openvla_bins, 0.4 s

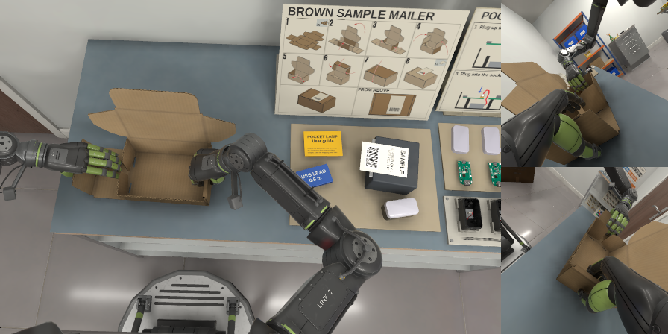R -102 37 1016, 5 30 95, -100 -6 7, 3, tips 16 42 121, 22 60 125, 4 61 124, -12 61 121, -28 80 109. L -376 20 1018, 50 30 81, -86 10 49, 83, tips 15 2 125, 21 -95 126, 4 -96 125, -12 -96 122, -28 -97 106. Base. Camera 1014, 0 -31 -95

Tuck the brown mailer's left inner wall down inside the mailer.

128 128 128 128 128 128 0 128 128 128 128 128 128 128 128 128 128 128 128 128 128 128 128 124 118 127 157 119 216 127 127 128 128 128 128 128 128 128 128 128 128 128 128 128 128 128 128
